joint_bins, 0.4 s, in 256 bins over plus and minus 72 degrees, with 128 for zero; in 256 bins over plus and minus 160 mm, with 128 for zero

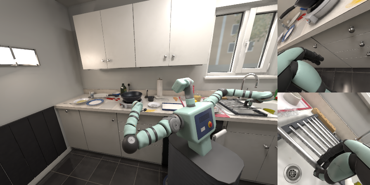R joints -14 108 -148 82 -4 -150 -50, -88 -699 62, 14 -10 -99, 69 -71 17, 7, tips 13 30 104, 19 50 105, 4 51 105. L joints -11 86 51 137 111 -97 72, 396 361 41, 0 0 -100, -100 0 0, 81, tips 13 10 103, 18 -89 104, 3 -89 105. Torso joints 138. Base. Camera -301 699 527, 83 -48 -28, -51 -86 -5

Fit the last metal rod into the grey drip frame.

119 128 141 130 118 136 116 0 128 128 128 128 128 128 128 128 128 128 128 127 128 127 128 128 255 128 128 128 128 128 128 128 128 128 129 128 128 128
